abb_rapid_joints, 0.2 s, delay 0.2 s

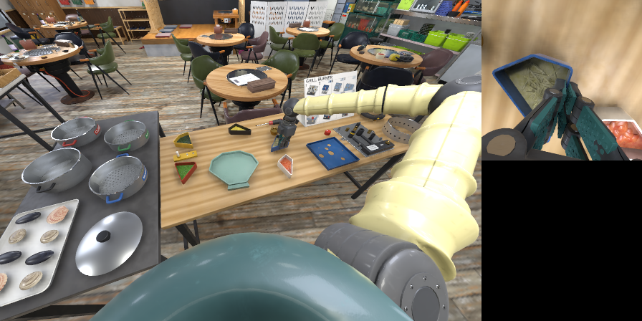R joints 127 70 32 106 -84 -66 -59, 646 -531 51, -1 0 -100, -100 5 1, 2. Torso joints 658. Camera 123 -33 684, 60 -27 -75, -41 -91 0
MoveAbsJ [127.2,70.3,32.1,105.8,-84.0,-65.8,-59.3], vmax, fine, tool0;
g_MoveTo 2.4;
Set_torso [658.3];

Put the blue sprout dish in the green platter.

MoveAbsJ [132.0,69.8,34.3,110.4,-82.0,-71.4,-56.4], vmax, fine, tool0;
g_MoveTo 0.0;
